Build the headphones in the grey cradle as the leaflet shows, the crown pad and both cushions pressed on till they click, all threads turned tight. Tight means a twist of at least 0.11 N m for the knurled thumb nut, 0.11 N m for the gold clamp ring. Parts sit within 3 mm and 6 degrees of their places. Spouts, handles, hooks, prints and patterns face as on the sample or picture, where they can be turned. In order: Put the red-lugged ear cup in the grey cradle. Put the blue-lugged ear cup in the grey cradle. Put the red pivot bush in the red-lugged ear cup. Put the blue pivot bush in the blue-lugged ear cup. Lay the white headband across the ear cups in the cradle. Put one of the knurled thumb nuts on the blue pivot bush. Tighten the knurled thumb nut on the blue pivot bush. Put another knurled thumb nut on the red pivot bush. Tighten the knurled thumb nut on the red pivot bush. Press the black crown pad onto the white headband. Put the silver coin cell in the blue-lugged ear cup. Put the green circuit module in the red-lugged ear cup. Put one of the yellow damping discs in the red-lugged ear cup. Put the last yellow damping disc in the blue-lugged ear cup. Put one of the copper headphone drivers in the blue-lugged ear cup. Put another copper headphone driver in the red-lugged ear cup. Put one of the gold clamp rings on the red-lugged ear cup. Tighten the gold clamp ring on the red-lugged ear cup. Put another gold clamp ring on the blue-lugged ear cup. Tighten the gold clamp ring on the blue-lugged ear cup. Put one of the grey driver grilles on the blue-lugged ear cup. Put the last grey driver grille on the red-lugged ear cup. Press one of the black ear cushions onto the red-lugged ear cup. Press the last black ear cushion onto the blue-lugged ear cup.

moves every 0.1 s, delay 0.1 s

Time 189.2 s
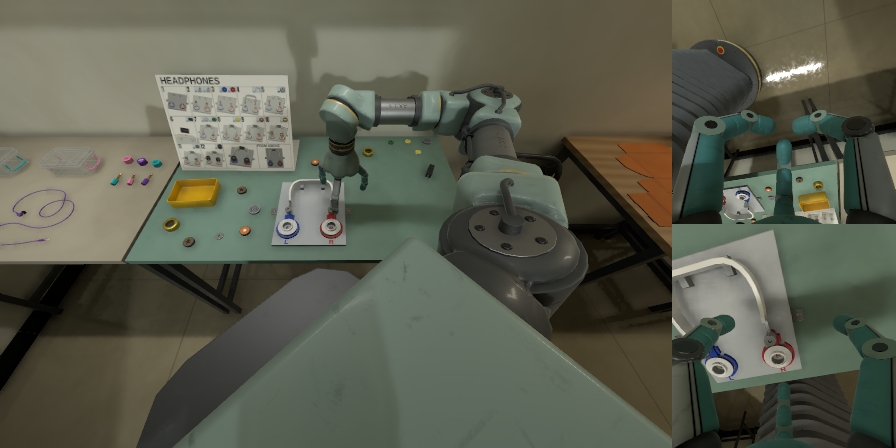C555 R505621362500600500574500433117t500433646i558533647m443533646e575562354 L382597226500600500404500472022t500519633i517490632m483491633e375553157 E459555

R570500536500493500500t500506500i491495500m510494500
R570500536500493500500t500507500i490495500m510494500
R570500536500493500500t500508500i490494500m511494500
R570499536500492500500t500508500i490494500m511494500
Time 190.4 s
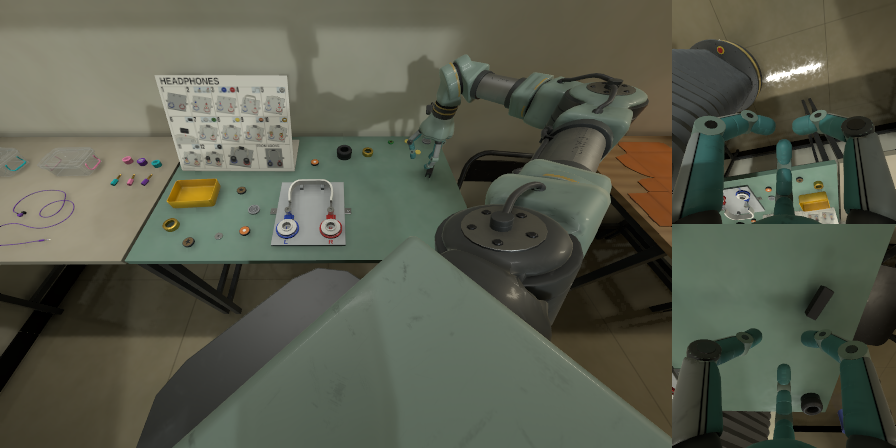C555 R575622400500600499589500454048t500465647i527515647m474515647e602552336 L382597226500600500404500472022t500519633i517490632m483491633e374553157 E459555

R530499515t500503500i499499500m501500500
R520499510500497499500t500507499i494497498m506497498
Rt500511498i490494496m510494496
Rt500500501i502501501m497501501
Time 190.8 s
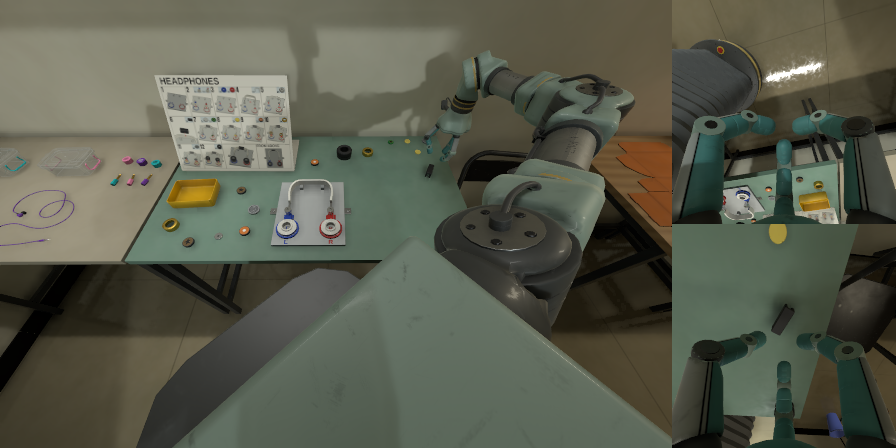C555 R587622406500600500591500459038t500470646i522513646m479513646e599553338 L382597226500600500404500472022t500519633i517490632m483491633e374553157 E459555

R501498499t500499502i506503502m494503502
R500498499501500500500
hold
hold
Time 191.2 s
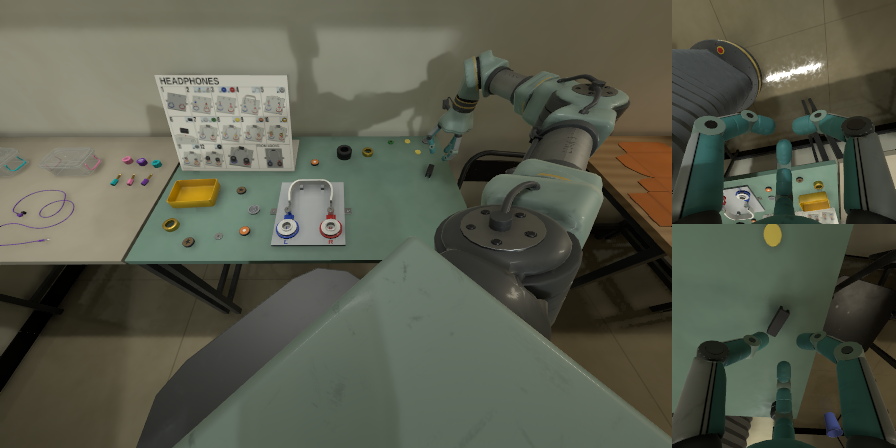C555 R589622407500600500591500460038t500471647i523513646m477513646e599553338 L382597226500600500404500472022t500519633i517490632m483491633e374553157 E459555

Ri501501500
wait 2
R499507498
R498516498
R496528498500501500500
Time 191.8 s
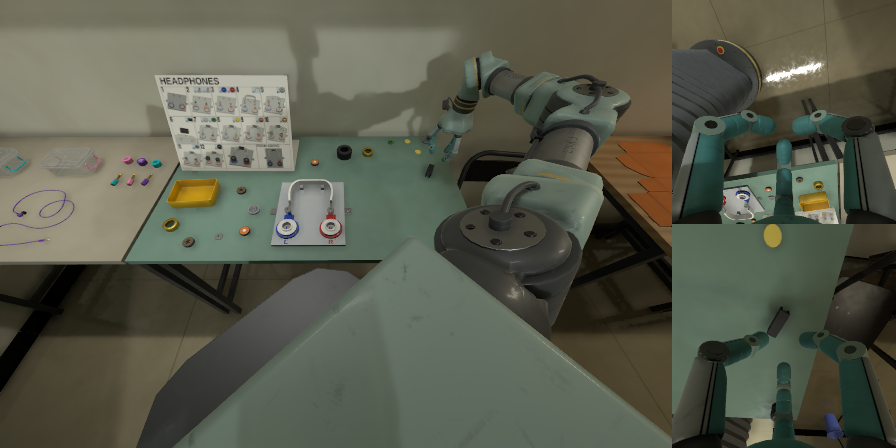C555 R589624407500600500591500459041t500471647i525514646m476514646e599553338 L382597226500600500404500472022t500519633i517490632m483491633e374553157 E459555

R496535499
R497535499
R499529499
R500522499
